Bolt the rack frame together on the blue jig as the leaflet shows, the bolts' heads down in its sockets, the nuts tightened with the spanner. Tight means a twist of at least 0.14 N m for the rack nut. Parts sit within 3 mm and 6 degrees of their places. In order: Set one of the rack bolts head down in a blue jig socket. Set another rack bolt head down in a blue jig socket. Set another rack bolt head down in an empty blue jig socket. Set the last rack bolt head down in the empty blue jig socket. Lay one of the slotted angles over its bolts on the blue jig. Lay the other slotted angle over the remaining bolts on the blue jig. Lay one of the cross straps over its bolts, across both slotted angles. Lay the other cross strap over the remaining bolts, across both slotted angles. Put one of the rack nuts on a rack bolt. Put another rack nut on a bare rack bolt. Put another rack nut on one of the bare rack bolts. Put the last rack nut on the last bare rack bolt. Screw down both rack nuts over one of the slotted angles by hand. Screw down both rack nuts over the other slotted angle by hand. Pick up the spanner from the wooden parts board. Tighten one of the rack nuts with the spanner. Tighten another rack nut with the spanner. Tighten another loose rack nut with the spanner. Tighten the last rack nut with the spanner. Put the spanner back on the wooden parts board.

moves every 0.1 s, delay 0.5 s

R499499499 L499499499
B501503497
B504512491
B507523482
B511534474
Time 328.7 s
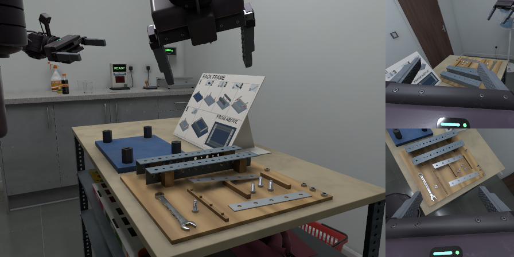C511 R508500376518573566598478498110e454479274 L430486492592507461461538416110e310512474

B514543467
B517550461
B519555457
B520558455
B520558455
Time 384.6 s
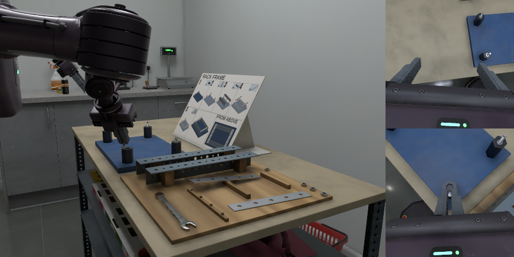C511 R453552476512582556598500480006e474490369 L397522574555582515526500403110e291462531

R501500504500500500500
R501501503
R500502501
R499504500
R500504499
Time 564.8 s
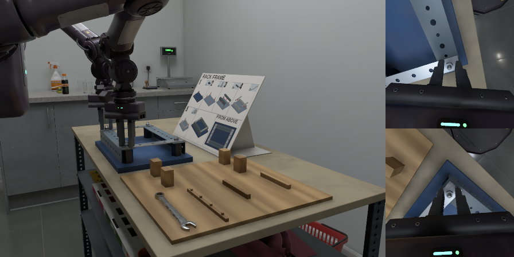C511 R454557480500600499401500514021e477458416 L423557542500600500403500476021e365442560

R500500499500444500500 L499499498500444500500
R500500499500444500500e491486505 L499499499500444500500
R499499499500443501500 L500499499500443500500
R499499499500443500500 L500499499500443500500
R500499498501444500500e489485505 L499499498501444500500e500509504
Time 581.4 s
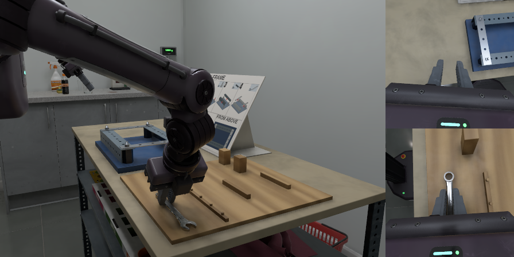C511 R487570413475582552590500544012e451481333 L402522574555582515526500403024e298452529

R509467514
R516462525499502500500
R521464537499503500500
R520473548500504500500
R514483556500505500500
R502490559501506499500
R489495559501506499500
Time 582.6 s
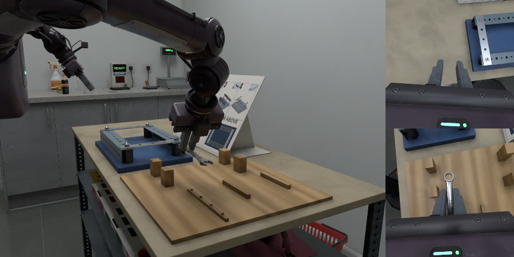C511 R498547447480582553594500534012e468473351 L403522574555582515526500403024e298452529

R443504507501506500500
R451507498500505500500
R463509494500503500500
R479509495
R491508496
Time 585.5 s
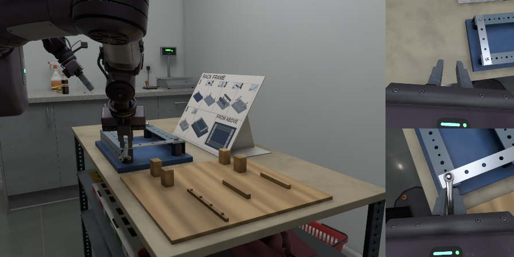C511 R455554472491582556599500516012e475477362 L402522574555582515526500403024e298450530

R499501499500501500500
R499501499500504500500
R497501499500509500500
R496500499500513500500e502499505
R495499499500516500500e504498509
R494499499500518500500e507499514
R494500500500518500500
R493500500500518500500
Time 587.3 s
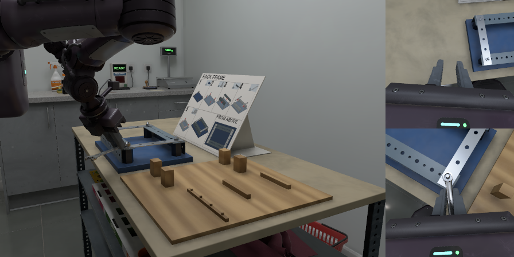C511 R450555473532582547584499446012e483473399 L402522575555582515526500403024e298451529

R498500501501504501500
hold
hold
hold
Re498495501
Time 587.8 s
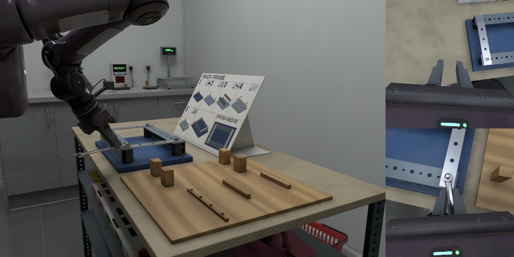C511 R448555474544582537565499424012e475462424 L402522575555582515526500403024e298451529

R499500500500499500500e499490498
R500500499500497500500e501490493
R501499498501495500500e502491488
R501499497500496500500e502492490
R501498498500497500500e499490494
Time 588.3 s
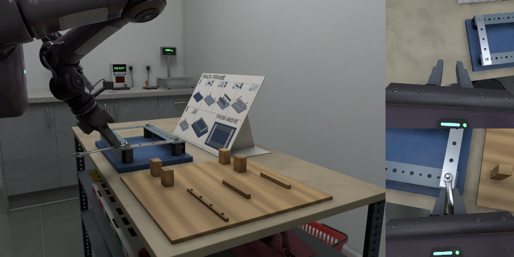C511 R448555474544582536564499424012e474461424 L402522574555582515526500403024e298451529

R500497498e497489498
R500495498500500500500e496488499
R500493498e497490498
R500491498e498492495
R500491498
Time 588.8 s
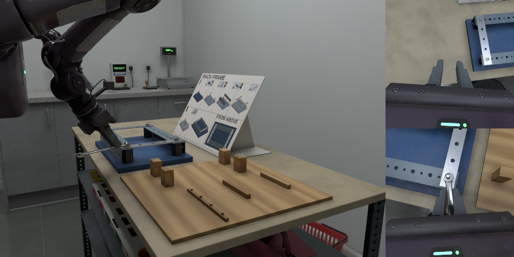C511 R448555474541582539569500428012e474456420 L402522575555582515526500403024e298451529

R500493499
R499496499
hold
hold
hold
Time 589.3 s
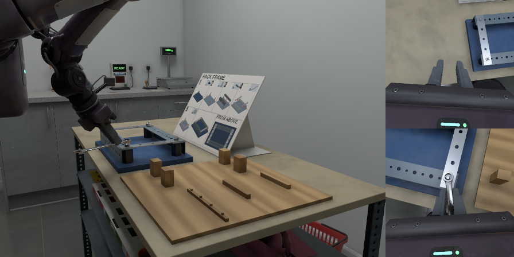C511 R448551474541582540570500428012e473451418 L402522575555582515526500403024e298451529

R500498498
R500496498
R499495499
R499495499
R499495499
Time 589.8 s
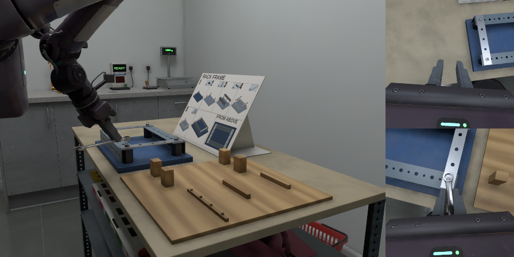C511 R448550474541582540570500428012e473450418 L402522575555582515526500403024e298451529

R500495499
hold
R499499498
hold
hold
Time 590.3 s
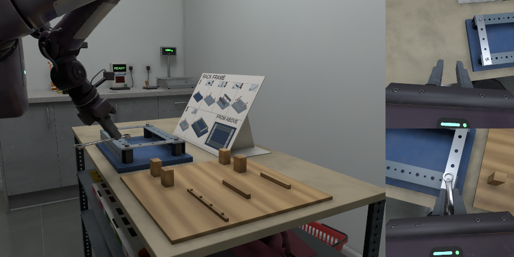C511 R448548474541582540570500428012e472449417 L402522575555582515526500403024e298451529

hold
B500508500
B501521499
B501533499
B501540500
B501542500
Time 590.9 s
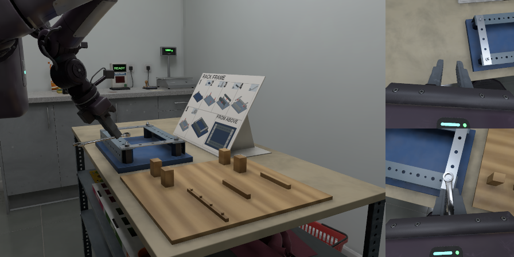C511 R448547474541582540570500428012e472448417 L402522575555582515526500403024e298451529

B501537499
B501527499
B501513500
hold
hold
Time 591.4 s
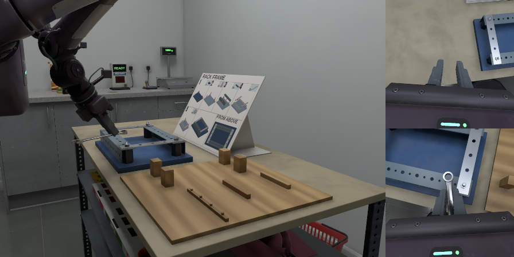C511 R442547488541582540570500428012e465448433 L396522589555582515526500403024e290451545

hold
hold
hold
hold
hold
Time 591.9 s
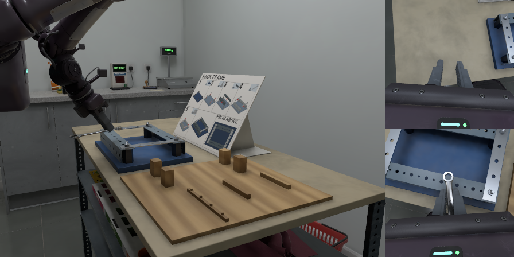C511 R438547496541582540569500428012e462448438 L393522597555582515525500403024e288451552

hold
hold
R501499506500497500500
R502499516500494500500
R504500527500489500500
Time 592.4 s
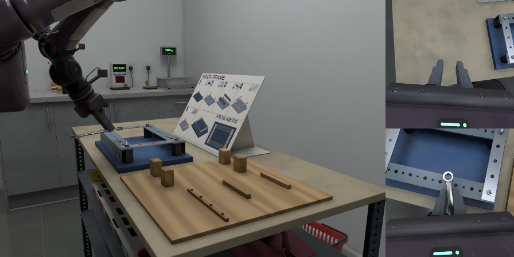C511 R438547497541582539569500428012e462448439 L392522598555582514526500403024e288451552

R505499536500483500500
R502498537501478500500
R496498533501473501500e508509481
R491499525501470501500
R487499518501469500500
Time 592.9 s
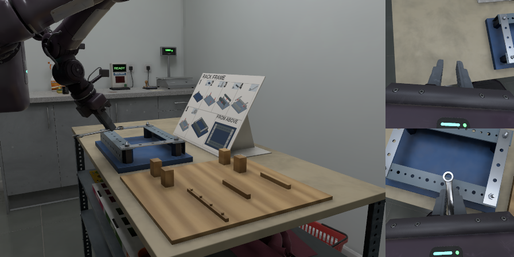C511 R439547501538582542574499433012e464450437 L392522597555582515526500403024e288451552

R486499516501468500500
R487498518500468501500
R489499523500469501500
R492501526501469500500e498503517
R493503525501472500500
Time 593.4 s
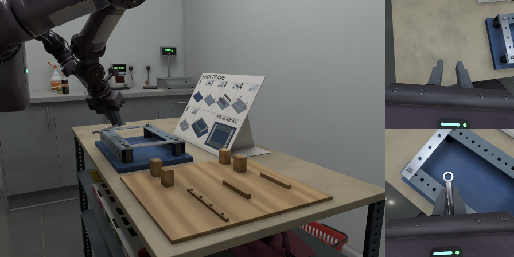C511 R438548520515582555597500474012e468456427 L392522597555582514526500403024e288451552

R495504522500476500500
R496504515500483500500
R497503508501489500500
R499502502
R500500499500499500500
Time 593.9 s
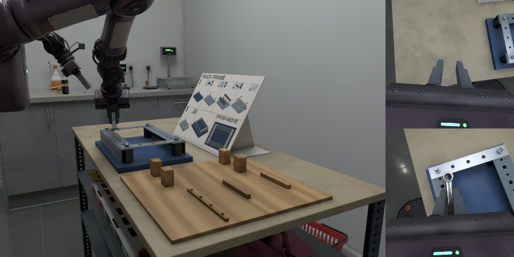C511 R433548532481582554594500533012e468458432 L393522597555582515526500403024e288451552

hold
hold
R498499498
R496499496
R494500494
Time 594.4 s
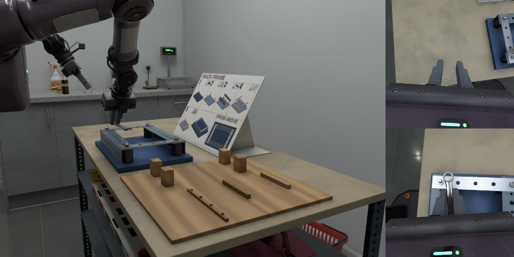C511 R431550539469582548584500555012e467460438 L392522597555582515525500403024e287451552

R492500492
R493501493
R495502495
R496504496
R499505498
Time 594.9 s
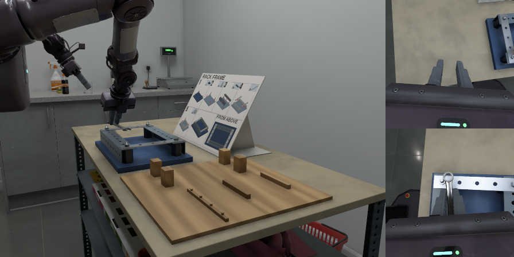C511 R430550538469582548584500555012e467460437 L392522597555582515526500403024e288451552

R500504499
R500502499
hold
hold
hold
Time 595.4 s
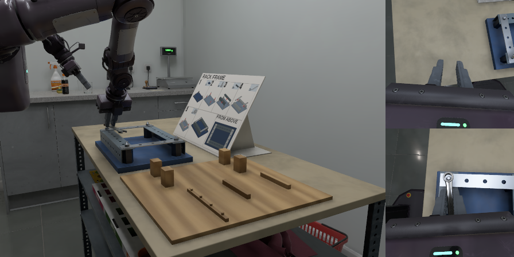C511 R428552536469582548584500555012e468461437 L392522597555582515526500403024e288451552

R499500498
hold
R500501499
R500501499500499500500
R499501499
R499501499
hold
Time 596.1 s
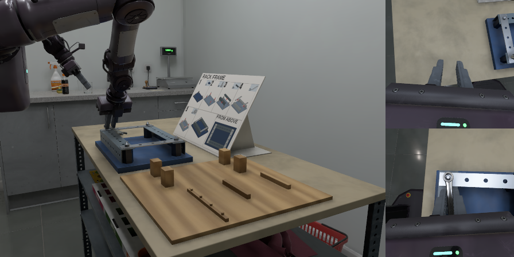C511 R428553536469582548584500555012e468461437 L392522597555582515526500403024e288451552

hold
hold
hold
hold
hold
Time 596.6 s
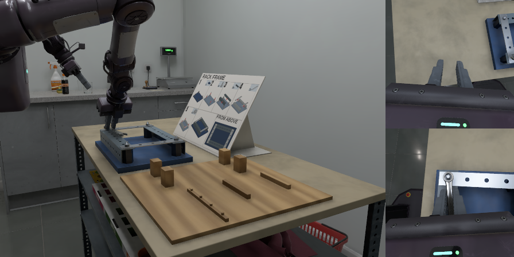C511 R428554536468582548583500555012e468462438 L393522597555582515526500403024e288451552

R499499499
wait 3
R499500499500501500500
R498501499500502500500
R498501498500505500500
R496501498500510500500
R495501497500514500500
R494500497500517500500
R494500497500518500500e499501504
R494500498500518500500e498500507
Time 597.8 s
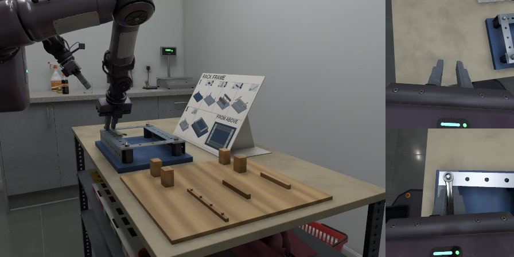C511 R427554536470582549586500552012e468462437 L393522597555582515526500403024e288451552

R493500498500519500500e496500512
R493500498500520501500
R493500499500519501500
R493500499500519501500
R493500500500519501500
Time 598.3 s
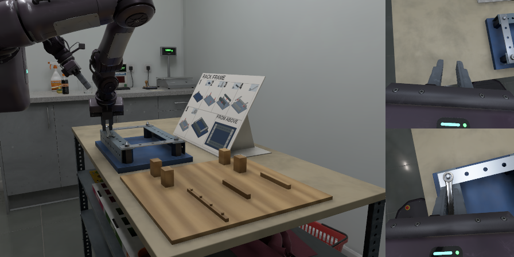C511 R425555535488582556597499522012e468463439 L392522597555582515525500403024e288451552

R493500500500519501500
R493500500500519501500
R493500501500519500500
R493500501500518500500
R494500501501513501500
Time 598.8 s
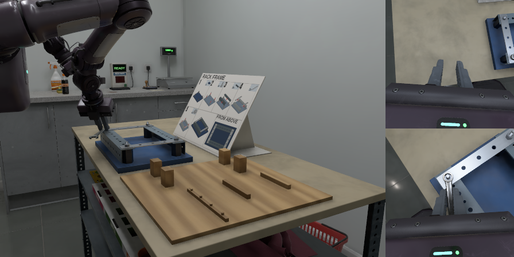C511 R422555535509582556599499486012e464463448 L393522597555582515526500403024e288451552

R496500500501508501500
R497500500
R497500500501502501500
hold
hold
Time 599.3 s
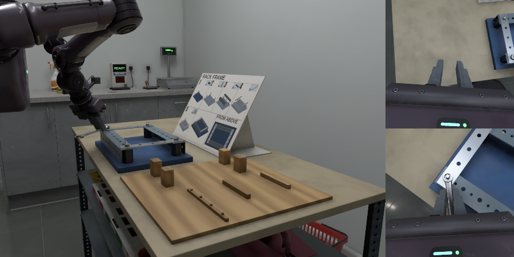C511 R420555535526582551589499455012e456465462 L392522597555582515526500403024e288451552

R498500499500500501500
R498500499500499501500
R499499499500496501500
R500499498500495500500
R500499498501496500500
R500498498500497500500
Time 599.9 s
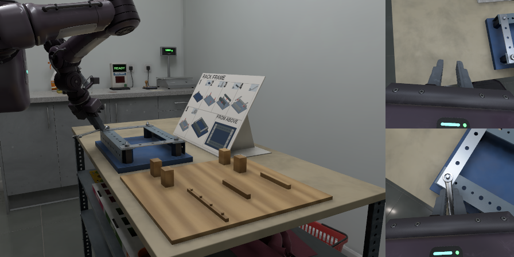C511 R420555535528582550588499453012e455465463 L393522597555582515525500403024e288451552

R500496499
R500495499500499500500
R500492499
R500490498
R500491498
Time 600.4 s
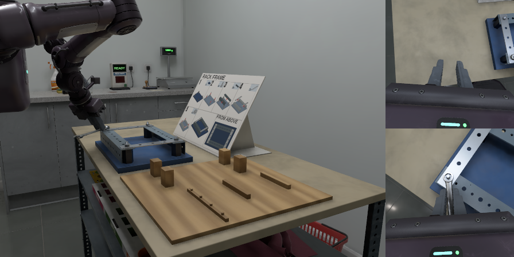C511 R420555535524582552591500458012e458465460 L392522597555582515526500403024e287451552

R500493499
hold
hold
hold
R506497501500497500500e504497493
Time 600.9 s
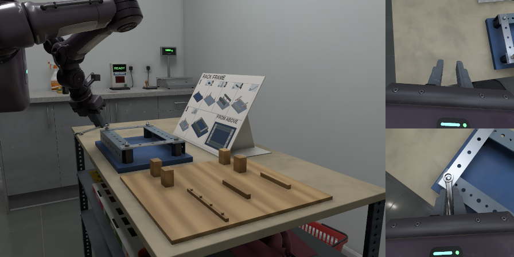C511 R420551535523582552591500459012e458463459 L392522597555582515526500403024e288451552

R514494505500492500500e510496483
R526493511500486500500e517498470
R537494515500480501500e520501462
R547496520500474501500e518504463
R552498522501471500500e512506473
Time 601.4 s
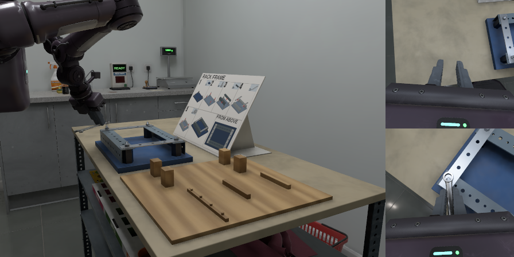C511 R421550536523582552592499461012e459462457 L392522597555582515526500403024e288451552

R552501522501471500500e506507488
R548503520500473500500
R538506515500479500500
R526509509501486500500
R514508504501492500500
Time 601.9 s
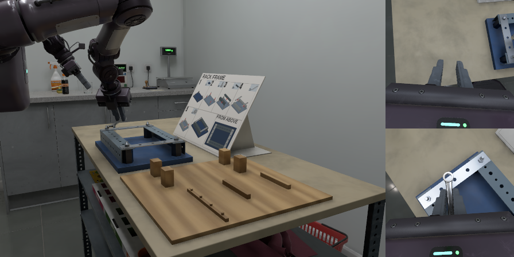C511 R443548545500582557600500501012e467462440 L393522597555582515525500403024e288451552

R506506500
R501504499500499500500
R500502499
hold
hold
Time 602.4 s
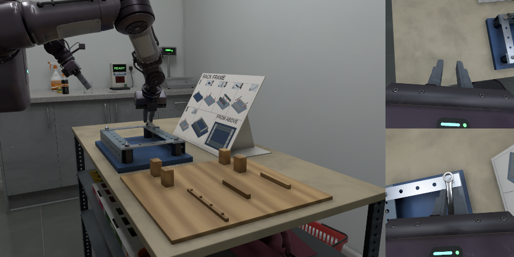C511 R462552553480582554594500535012e467467444 L393522597555582515526500403024e287451552

R499499498
hold
hold
hold
hold
R500500498
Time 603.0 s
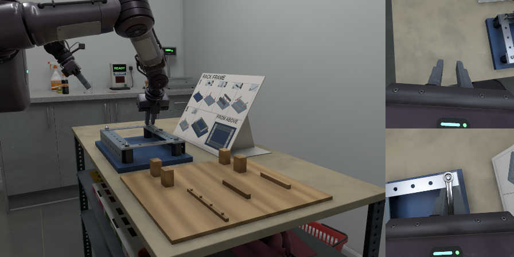C511 R462553553479582553593500536012e467468445 L392522597555582515526500403024e287451552

R500501498
R500501498500501499500
R500501499
R499501499500500500500
hold
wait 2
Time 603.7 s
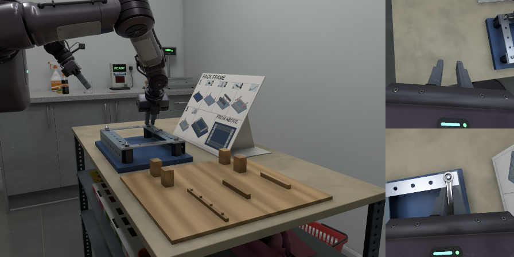C511 R462554553479582553593500536012e467468444 L392522597555582515526500403024e287451552

hold
R499500499
R499501499500502500500
R498501498500504500500
R497500498500509500500
R495500498500514500500
R494500498500517500500
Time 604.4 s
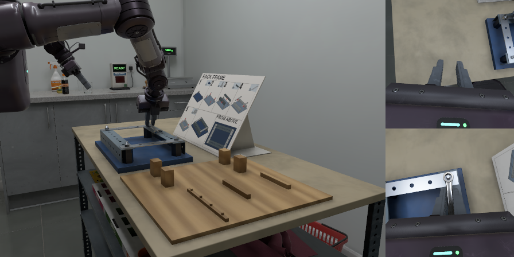C511 R462554553480582553594500535012e467468445 L393522597555582515525500403024e287451552

R494500498500518501500
R494500499500518501500
R494500499500519501500
R493500499500520500500
R493500500500519500500
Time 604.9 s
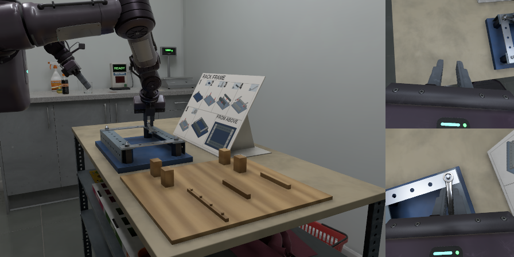C511 R460555552492582556599499515012e467469443 L392522597555582515526500403024e287451552

R493500500500519501500
R493500501500519501500e492501517
R493500501500519501500e490501520
R493500501500520500500
R493499502501519500500
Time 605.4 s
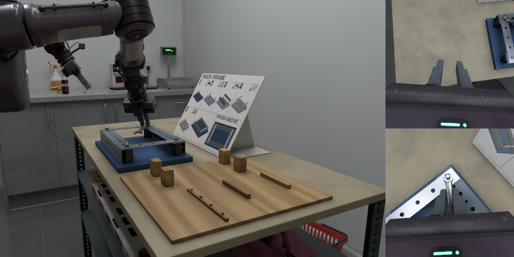C511 R458555552513582556598499479012e466470446 L392522597555582515526500403024e287451552

R494499502501517501500
R495499501500513501500
R496500501500509501500
hold
hold
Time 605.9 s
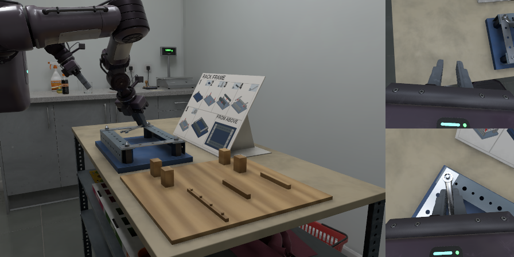C511 R455555553532582548584499446012e461471456 L393522597555582515525500403024e287451552

hold
R498500499501500500500
R498500499501499500500
R499499499500497501500
R500499498500495501500
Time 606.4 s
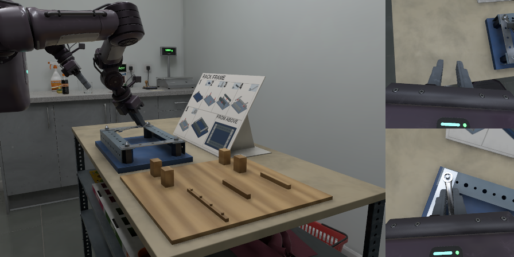C511 R454555554537582543576499435012e459472461 L393522597555582515525500403024e288451552

R500499498501495500500
R500498498
R500496498500498500500
R500494498
R500492498
R500491499
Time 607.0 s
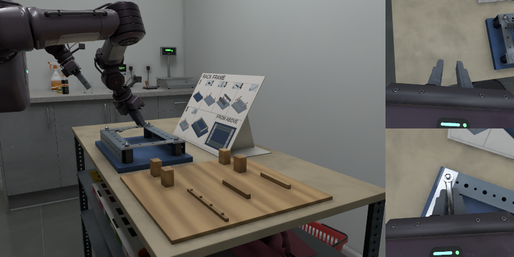C511 R454555554535582546579500439012e460472458 L392522597555582514526500403024e287451552

R499491499
R499493499
R500496498
R500498498
hold
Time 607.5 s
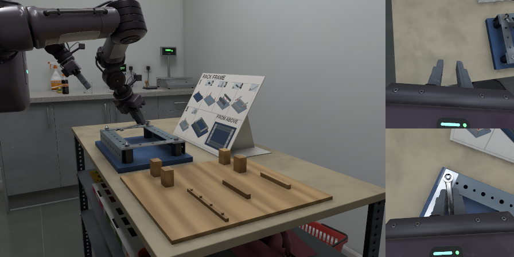C511 R454552554534582547581500441012e461470457 L392522597555582515526500403024e287451552

hold
R503497493500497500500
R508494486500494500500
R516493474500488500500
R523493463500482500500
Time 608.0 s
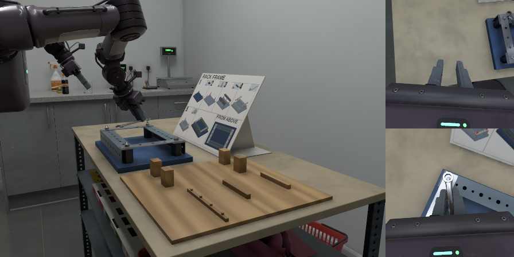C511 R455550554534582547581500441012e461469457 L392522597555582515526500403024e287451552

R529495455500478501500
R532497450500475501500e514496428
R532499448500474500500e506497431
R531499447500474500500e499498439
R532499447500473500500
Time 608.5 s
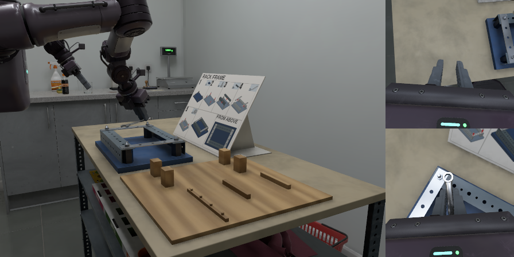C511 R461548543526582552590499457012e468467440 L392522597555582514525500403024e288451552

R533500447500473500500
R532503448500475501500
R529504452500477500500
R523507462499482500500
R516510473499488500500
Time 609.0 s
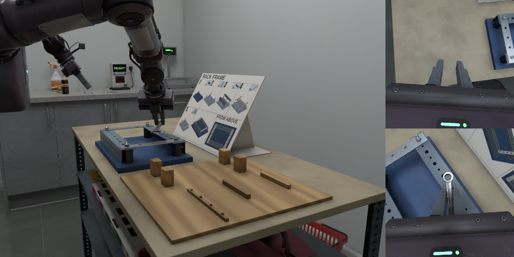C511 R479547515498582558600499505012e470465404 L392522597555582515526500403024e287451552

R508509485499493499500
R503507493499497499500
R500505498500499500500
hold
R500500499
